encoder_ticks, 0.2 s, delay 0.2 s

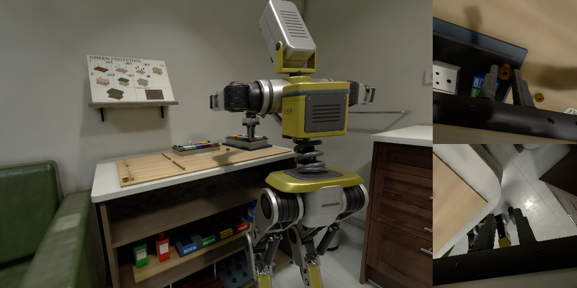R joints 89 62 -84 112 -89 95 61, 407 -272 927, 0 0 -100, -19 -98 0, 31. L joints 90 6 -92 64 -90 89 -93, 516 -3 893, 0 0 -100, -47 88 0, 23. Torso joints 357. Base. Camera -634 421 1075, 97 -17 -18, -18 -98 -4
3060,2758,1093,3320,1041,3131,2737,31,3070,2112,1006,2778,1029,3055,987,23,357,0,0,2048

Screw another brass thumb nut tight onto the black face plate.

3060,2758,1093,3321,1041,3131,2737,31,3069,2113,1009,2780,1027,3056,377,18,357,0,0,2048
